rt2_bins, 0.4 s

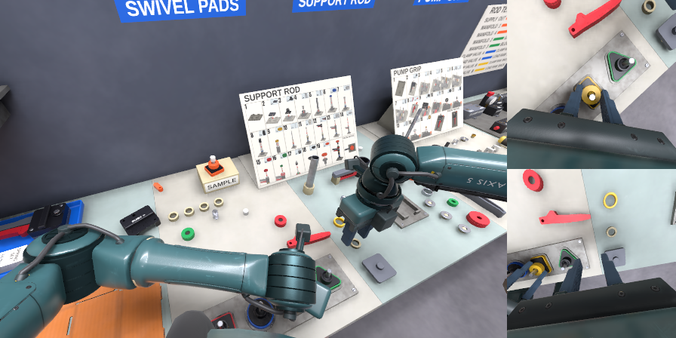R 338 -300 107, -1 0 -100, 19 -98 0, 35. L 284 -149 45, 26 -25 -93, -70 -71 -1, 32. Base. Camera 112 -20 539, 74 -18 -65, -23 -97 0

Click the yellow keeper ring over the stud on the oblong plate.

0 128 128 128 128 128 128 173 128 128 126 128 128 128 153 128 128 128
